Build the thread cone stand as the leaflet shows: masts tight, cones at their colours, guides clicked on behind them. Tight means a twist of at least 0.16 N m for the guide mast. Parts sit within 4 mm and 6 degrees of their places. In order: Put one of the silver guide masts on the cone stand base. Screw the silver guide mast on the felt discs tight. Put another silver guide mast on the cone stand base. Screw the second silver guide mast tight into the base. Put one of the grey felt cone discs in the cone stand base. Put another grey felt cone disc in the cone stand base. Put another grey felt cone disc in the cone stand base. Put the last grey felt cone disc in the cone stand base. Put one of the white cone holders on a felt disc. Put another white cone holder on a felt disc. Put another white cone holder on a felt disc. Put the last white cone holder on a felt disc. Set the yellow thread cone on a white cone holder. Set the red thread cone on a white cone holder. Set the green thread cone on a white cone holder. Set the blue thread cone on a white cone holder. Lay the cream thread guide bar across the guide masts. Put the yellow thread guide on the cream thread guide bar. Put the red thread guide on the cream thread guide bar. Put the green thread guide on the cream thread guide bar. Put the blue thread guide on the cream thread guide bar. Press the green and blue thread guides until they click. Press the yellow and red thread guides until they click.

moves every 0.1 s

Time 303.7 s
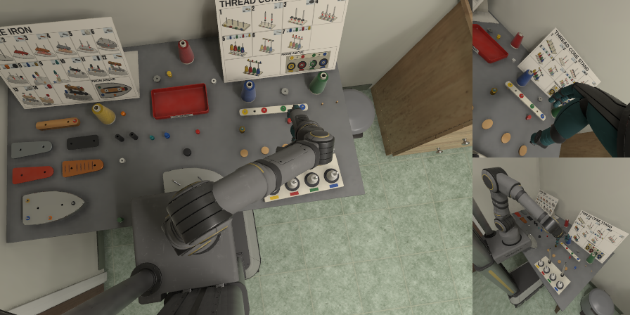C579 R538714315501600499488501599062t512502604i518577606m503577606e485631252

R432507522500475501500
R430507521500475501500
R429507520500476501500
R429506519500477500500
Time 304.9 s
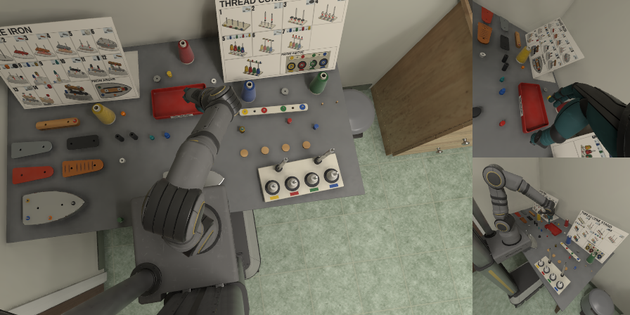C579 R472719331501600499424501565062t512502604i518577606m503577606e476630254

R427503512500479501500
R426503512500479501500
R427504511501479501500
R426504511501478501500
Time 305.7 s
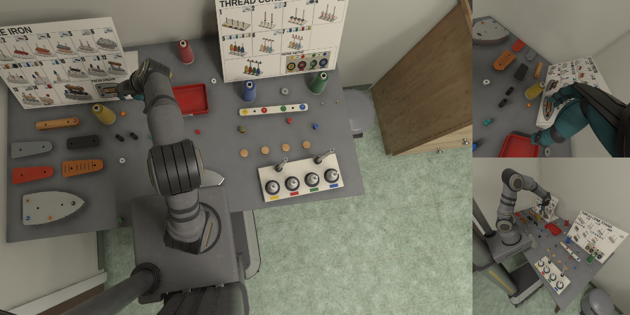C579 R421723337501600499402501519062t512502604i518577606m503577606e474636274

R431510507501476501500
R435511506501475501500
R441514506501475501500
R446517505500476501500
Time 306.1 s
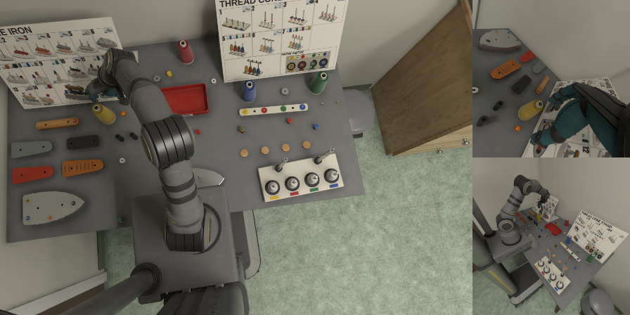C579 R402725339501600500400501495062t512502604i518577606m503577606e467646287

R451525504500481501500
R455532503500487500500
R467538502501493500500
R479538501
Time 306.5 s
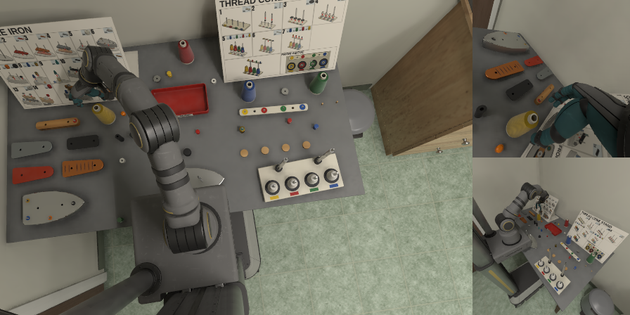C579 R385735340501600499403501474062t512502604i518577606m503577606e457658296

R491528501
R497516500
hold
hold
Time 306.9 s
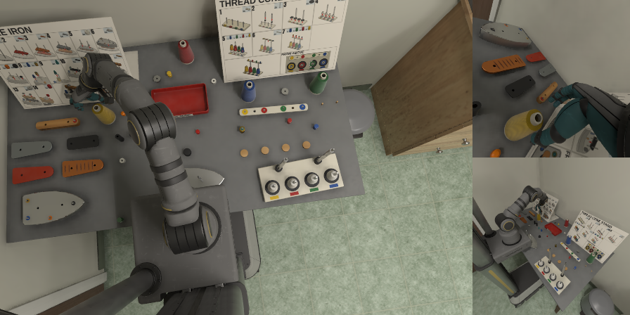C579 R382743340501600500404501473062t512502604i518577606m503577606e455663298

hold
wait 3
R502499500
hold
hold
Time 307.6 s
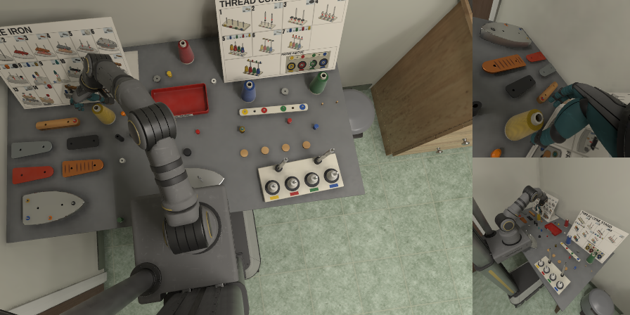C579 R382743340500600500404500473062t512502604i518577606m503577606e456663298

hold
R502505499
R502511499
R503519498
R503524498
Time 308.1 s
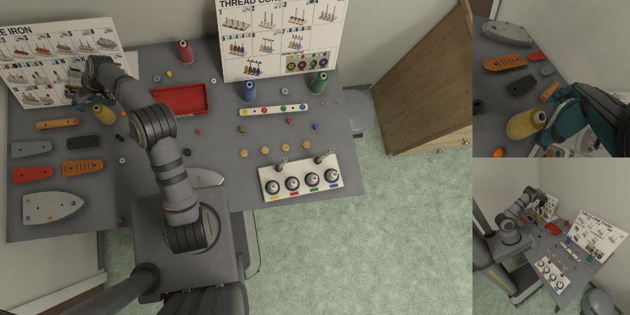C579 R383745340500600500404500473062t512502604i518577606m503577606e456664299

R502524498
R502521499
R501516499
R501511500t500503500m500497500
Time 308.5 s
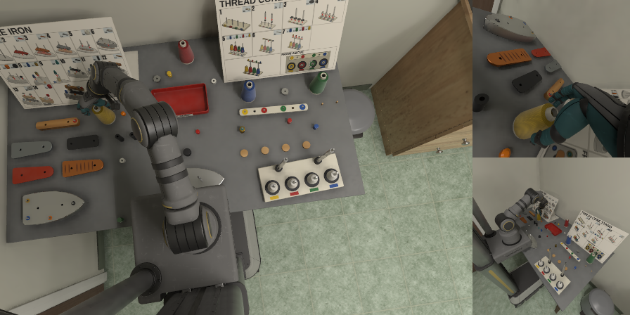C579 R383753339500600500404500473062t512502604i518577606m503577606e455667301

R501507500t500509500i500494500m500492500
R501504500t500512500i500490500m500488500
Rt500512500m500488500
Rt500511500i500491500m500488500
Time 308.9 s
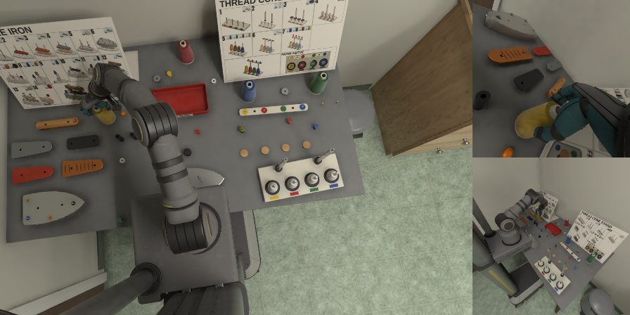C579 R383755339500600500404500473042t513513605i518569606m503566606e455668301

Rt500509500i500489500m500497500
Rt500501499i500499499m500498499
Rt501508498i499497499m501496498
Rt501510498i499496499
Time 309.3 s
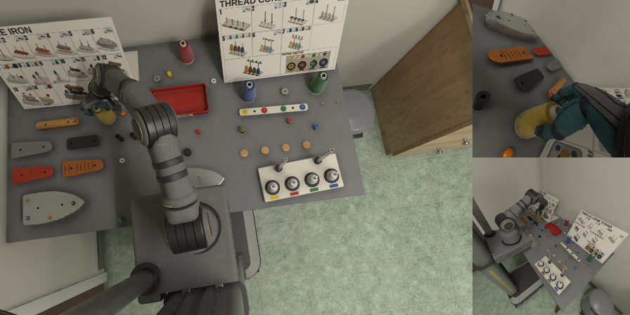C579 R383755339500600500404500473038t513514604i518565605m503564606e455668301

hold
R500497500t500511499i500493499m500493499
R501485500500501500500
R503470500500503500500
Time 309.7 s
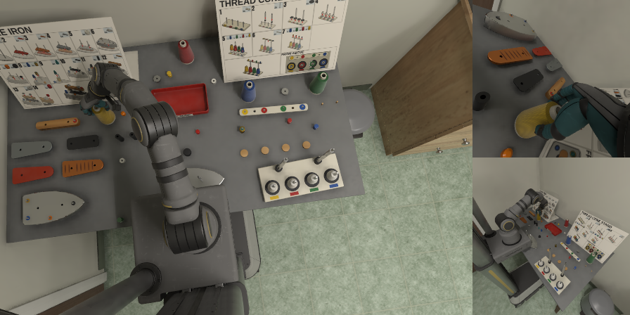C579 R383753339501600500403501474037t513514605i518564605m503564606e455668301

R510454499500508500500t501512498
R520445497500513500500
R534445494500516500500t501514497
R547451491499518500500t500515497i500492499m501493498
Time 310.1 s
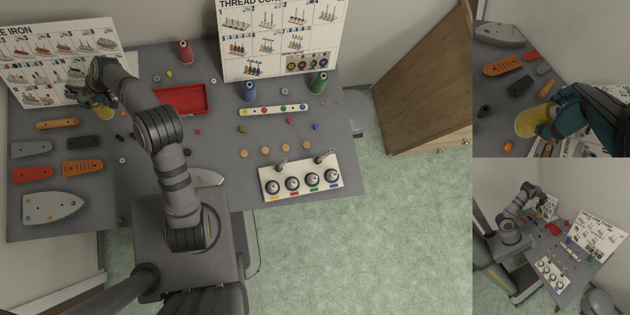C579 R388739339500600501401501485036t513515605i518564605m503564606e461655295

R557461489499518500500t500517497i500491499m501492498
R563470487499517500500
R566478486500516500500
R569484484500515500500i499491498e521469453
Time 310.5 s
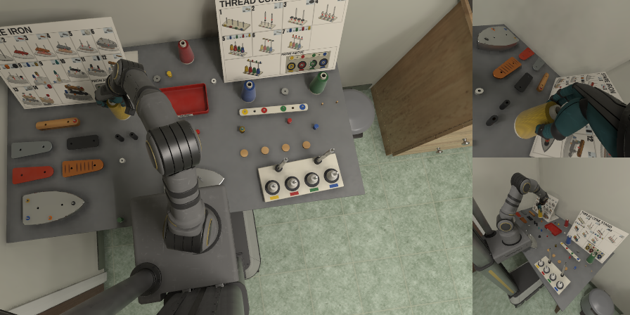C579 R409727335500600500400500506036t512515605i519564606m503564606e472641282

R569489483499514500500
R570492482499514500500
R570495482499514500500
R570497481499513499500
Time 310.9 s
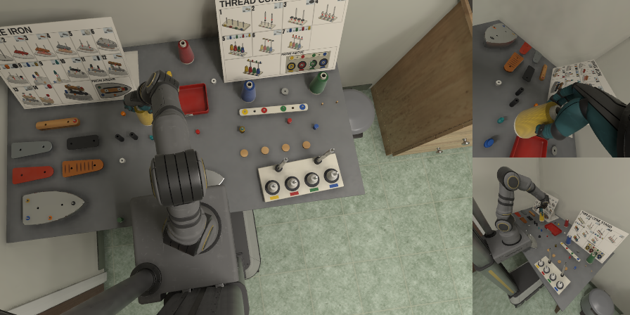C579 R432724329500600500402500522036t512515605i519564605m503563606e476633267

R569499480499513499500
R569500478499513500500
R568501477500513500500
R568501476500513500500t502516497
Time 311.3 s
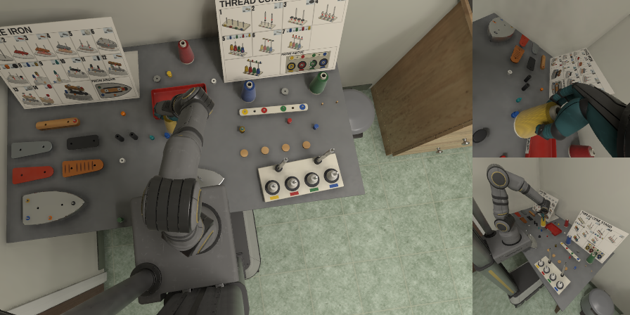C579 R454725322500600500407500536036t512515605i519563605m503563606e475630256

R567502476500512500500
R567503475499513500500
R567504474499513499500
R567504472499513499500
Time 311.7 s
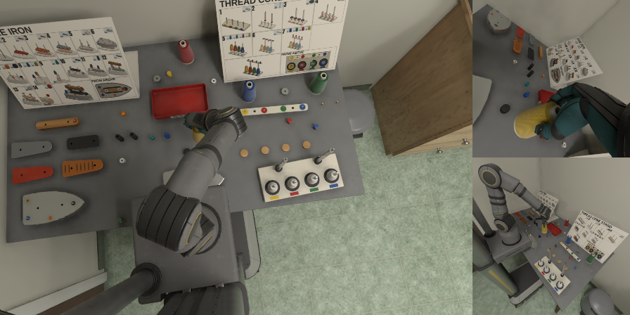C579 R475726315500600500413500549036t513515605i519563605m503563606e474629250

R566504470499514499500
R565503469500514500500
R564503468500515500500
R564503466500515500500
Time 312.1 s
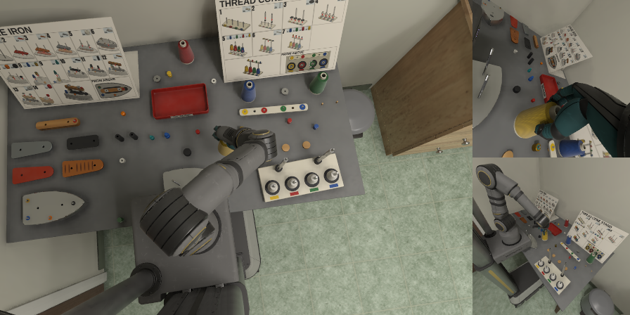C579 R493727306500600500420499561036t513515605i519563605m503563606e476629249

R563503464499516499500
R562503462499518499500
R559502460499520499500
R557502458499520499500
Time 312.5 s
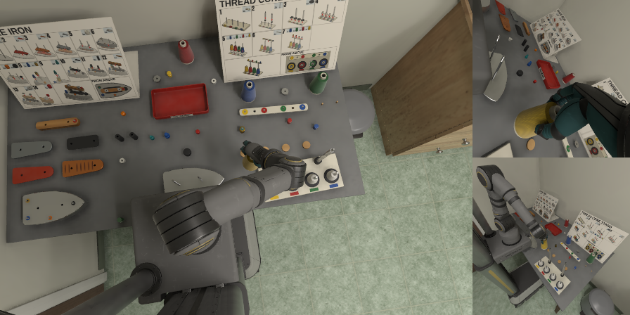C579 R515728293500600500436500577036t513515605i519563605m503563606e481630248

R552501457499517500500
R546501457499512500500
R535505464
R524510472
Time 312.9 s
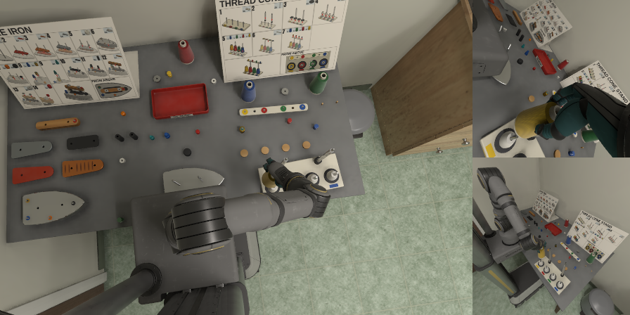C579 R529728280500600500447500585036t513515605i519563605m503563606e487631248

R513509483
R506506492
hold
hold
hold
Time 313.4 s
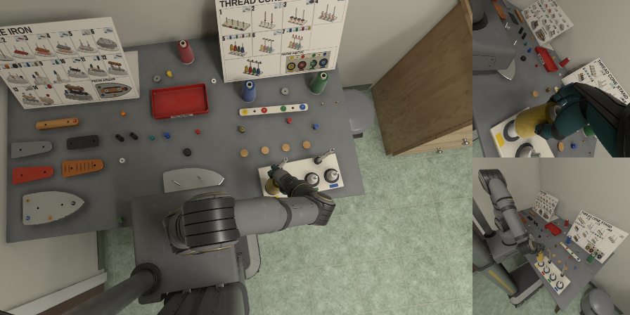C579 R532731277500600499447500585036t513515605i519563605m503563606e491632249

hold
hold
hold
R499500502
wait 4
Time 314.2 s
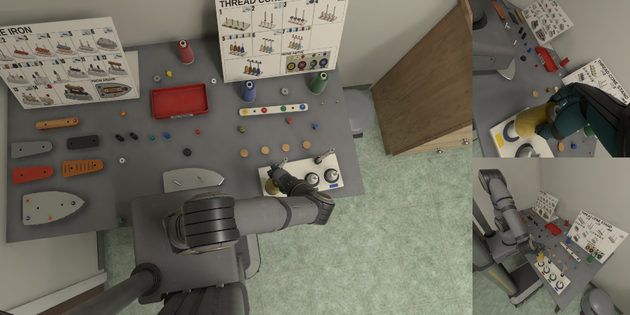C579 R531731277500600499447500585036t513515605i519563605m503563606e491632249

R501505501
R502512501
R503521501
R502528501t500517496i499492499m500492497
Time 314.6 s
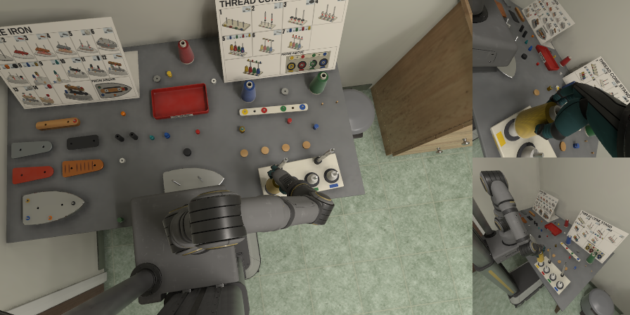C579 R532735277500600499447500585036t513515605i519563605m503563606e493633250

R501531501
R500530501e523510503
R500526501
R500521501
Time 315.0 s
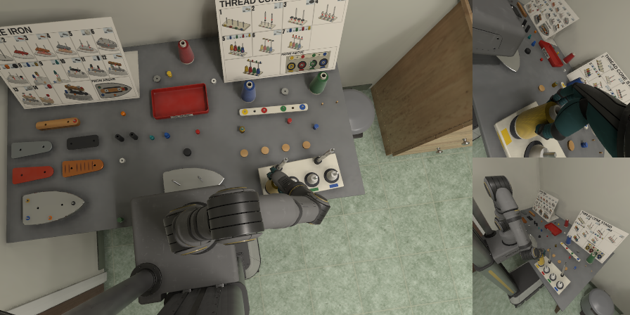C579 R532744277500600500447500585035t513515605i518564605m503563605e501636251

R500516501
R500511500t500512498i499494499m501494499
R500507501t500504500i500498500m500498500
R500504501t500499500i500501500m500501500
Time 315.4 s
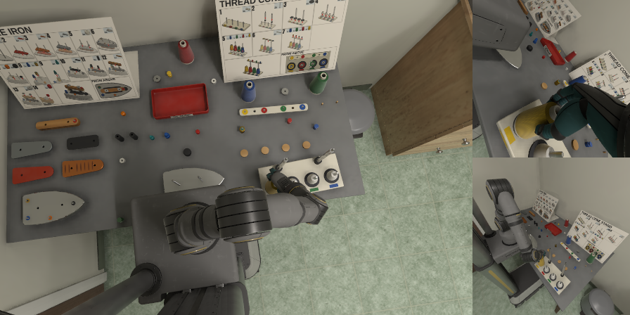C579 R532748277500600500447500585037t513514605i518564606m503564606e504638252

R499502501t500499500i500501500m500501500
Rt500499500i500502500m500502500
Rt500498500i500503500m500502500
Rt500494500i500506500m500506500
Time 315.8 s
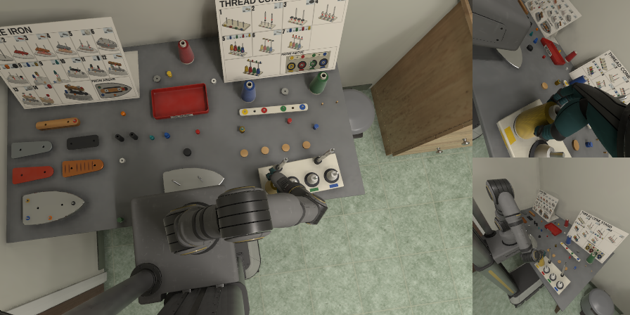C579 R532749277500600500447500585042t513512605i518567606m503566606e504638252

Rt500488500i500510500m500510500
Rt500490500m501510500
hold
R500498501i499502500
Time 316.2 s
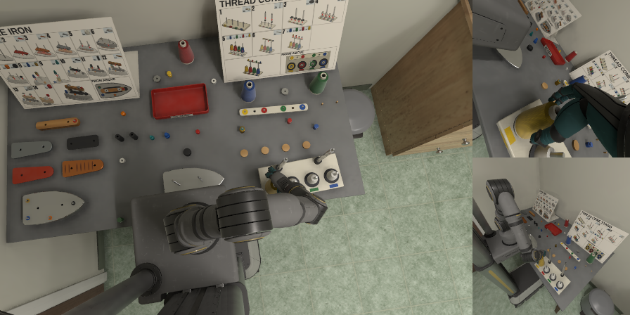C579 R532749277500600500447500585062t513502605i518576606m503576606e504638252

R500487501
R499472502
R494459509
R487455519t500501500
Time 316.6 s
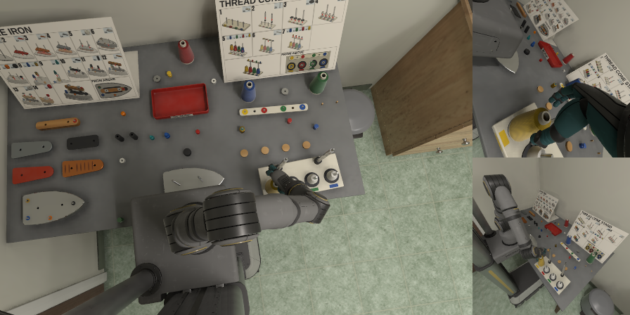C579 R531740279500600500447501585063t513501605i518577606m504577606e499635251

R477465535
R469479548
R463493557500499500500
R461501560
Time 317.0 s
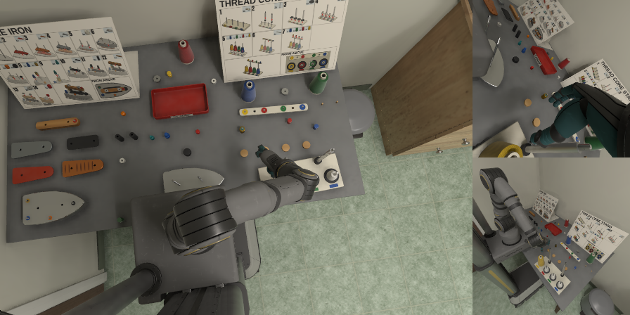C579 R522733293501600499446501584062t513502605i518577606m504577606e488631250

R460505561
R460507561
R459508562501499501500
R460508562
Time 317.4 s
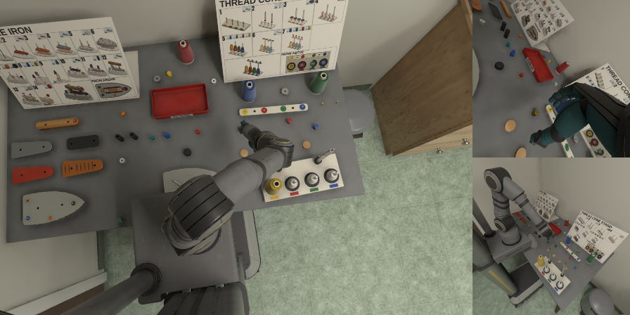C579 R509735312500600499446501584062t513502605i517577606m504577606e487631255

R460508562
R460508562
R460508562501500500500
R460507562
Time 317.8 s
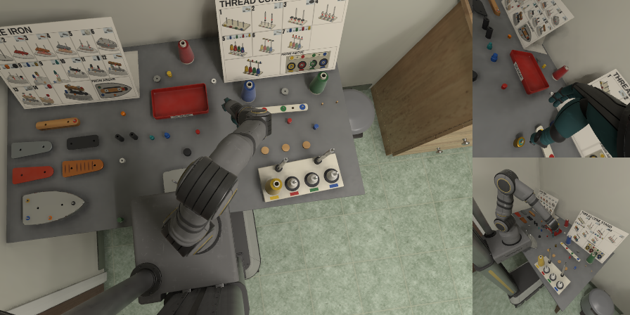C579 R496738332500600499445501584062t513502605i517577606m504577606e489634263

R460507562
R460506563
R461505563
R461504563
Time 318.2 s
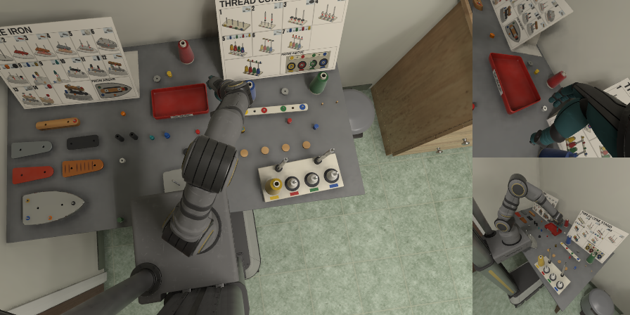C579 R483740351500600499445501584062t513502605i517577606m504577606e489639274

R461502563
R461501563
R462500564
R462499564
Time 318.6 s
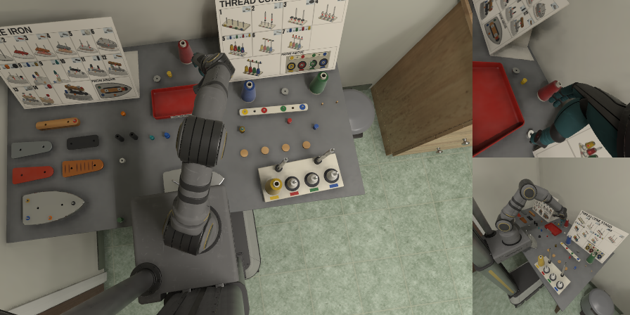C579 R470740371500600499445501584062t513502605i517577606m504577606e484646286

R463498564
R463496563
R465496561
R467497557
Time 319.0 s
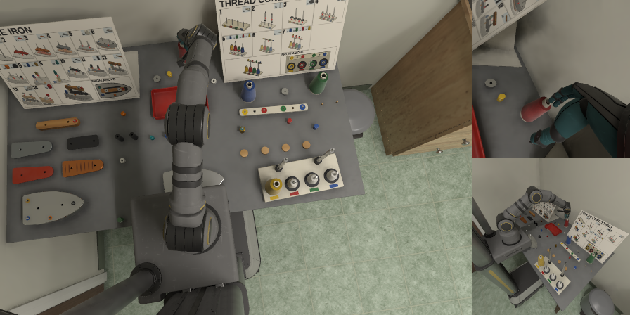C579 R458739391499600499445501584062t513502605i517577606m504577606e475658298

R475505545
R482514531
R491515517
R497511508
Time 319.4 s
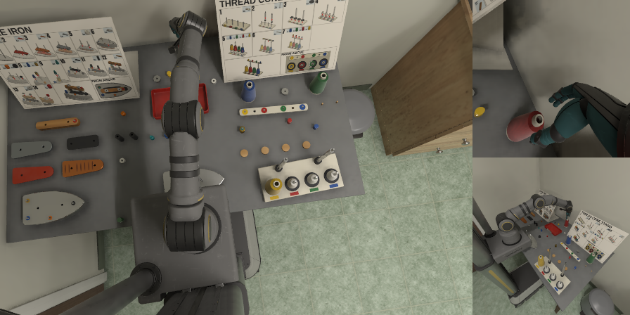C579 R452742400500600499445501584062t513502605i517577606m504577606e470672305

hold
hold
hold
hold
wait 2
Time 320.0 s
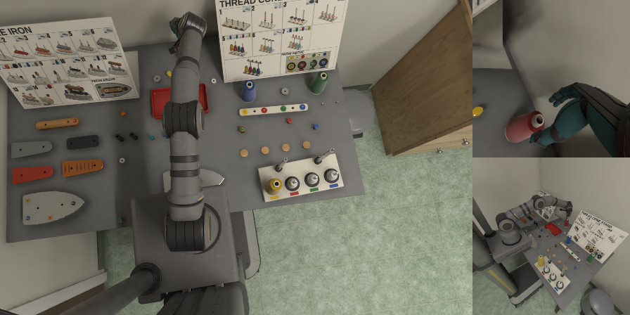C579 R452743401500600500445500584062t513502605i517577606m504577606e470674306

R501499499
hold
hold
hold
R501505500
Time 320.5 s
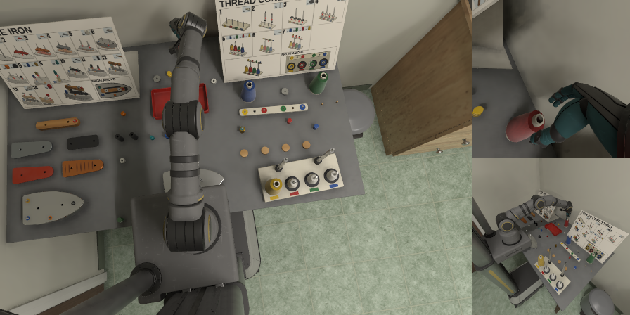C579 R452743401500600500445500584062t513502605i517577606m504577606e470673306

R501511499
R501520498
R501524498
R501524498
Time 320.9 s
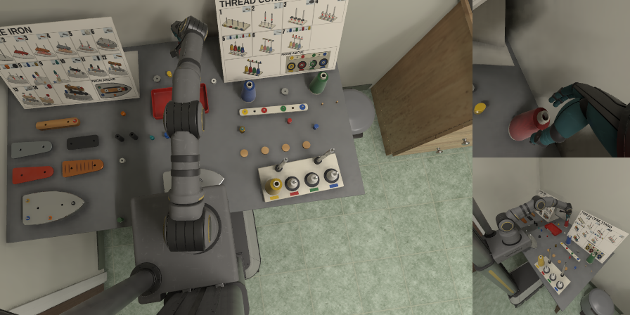C579 R452748400500600500445500584062t513502605i517577606m504577606e471675306

R501521499
R501516500
R501511500t500501500i500499500m500497500
R501507500t500507500i500493500m500492500
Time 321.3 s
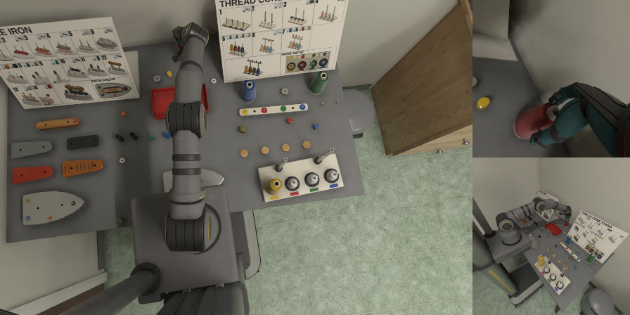C579 R452754400500600500445500584062t513502605i517576606m504577606e471678307

R500504500t500511500i500490500m500488500
R500502500t500510500i500490500m500488500
Rt500510500i500489500m500487500
Rt500510500i500489500m500494500
